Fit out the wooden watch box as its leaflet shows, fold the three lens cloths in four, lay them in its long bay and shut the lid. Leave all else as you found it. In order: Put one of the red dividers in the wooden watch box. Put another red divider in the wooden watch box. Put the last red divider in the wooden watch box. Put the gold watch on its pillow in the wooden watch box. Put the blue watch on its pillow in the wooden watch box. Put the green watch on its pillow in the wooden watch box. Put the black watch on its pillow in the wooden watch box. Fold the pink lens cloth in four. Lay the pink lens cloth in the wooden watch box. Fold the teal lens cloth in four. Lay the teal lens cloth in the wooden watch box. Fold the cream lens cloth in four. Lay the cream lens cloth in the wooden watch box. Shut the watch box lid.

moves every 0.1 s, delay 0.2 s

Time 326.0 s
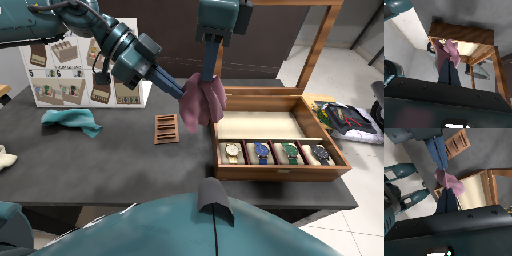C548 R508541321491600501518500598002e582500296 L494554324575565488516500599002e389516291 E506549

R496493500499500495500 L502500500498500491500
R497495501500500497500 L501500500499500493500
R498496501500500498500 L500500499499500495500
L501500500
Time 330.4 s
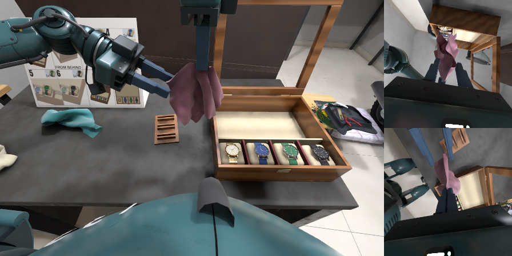C548 R505536322500600500518500598002e573496296 L488550325589544489513500599039e381527284 E506549

R480489501501504503500 L481499495499498490500
R479488501501504503500 L480500494500497489500
R479488502500504503500 L480499494500497489500
R479488502500504503500 L480499494499498490500
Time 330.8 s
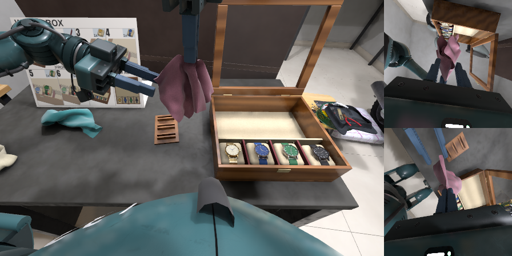C548 R499532322497600500523501597002e568494296 L480548323594533491510499600036e375531275 E506549

R479488502501504503500 L480500494499498490505
R478488502501505503500 L479500494499498489500
R478488501500505504500 L479499494499498489497
R479488501500504504500 L479499494499497489500
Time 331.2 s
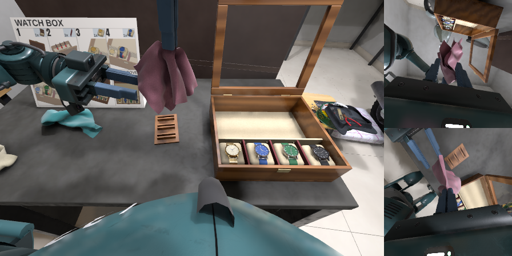C548 R490527323493600501528501596002e560492295 L472548320598518495505499600041e371535265 E506549

R479488502500504503500 L479500494500497489500
R478488502500504503500 L479500494500498489500
R478489502501505503500 L479500494499498490500
R481489502501505503500 L481499494499498491500
